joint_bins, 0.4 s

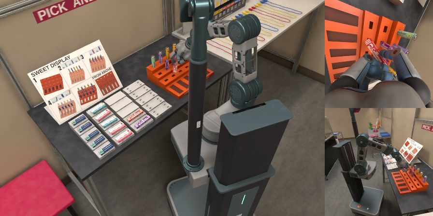R joints 69 -82 7 118 -12 24 26, 551 10 994, 46 30 -84, 89 -16 43, 0, tips 0 23 127, 15 0 159, 0 -18 94, -20 0 162. Torso joints 576. Base. Camera -615 425 1875, 68 -18 -71, -31 -95 -6

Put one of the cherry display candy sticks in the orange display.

145 152 162 95 96 104 55 0 128 128 128 128 128 128 128 128 128 128 128 128 128 128 128 128
